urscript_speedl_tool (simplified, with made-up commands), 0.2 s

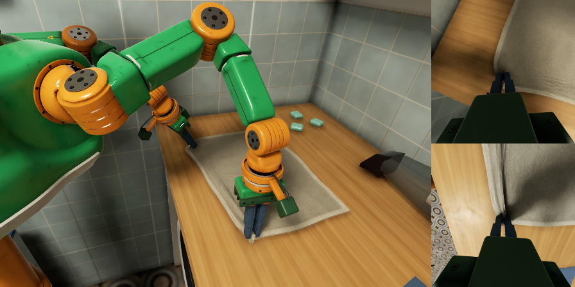R 92 441 331, 1 100 -2, 97 -1 24, 8. L -56 440 640, 36 86 36, 69 2 -72, 6. Camera 457, 2 56 83, 100 -4 0

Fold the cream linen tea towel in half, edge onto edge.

right: speedl(in_tool([0.000, -0.014, -0.030, 0.00, 0.00, 0.00]), a=5)
right: rq_move(240)
left: speedl(in_tool([0.003, -0.007, -0.037, 0.04, 0.00, 0.02]), a=5)
left: rq_move(244)
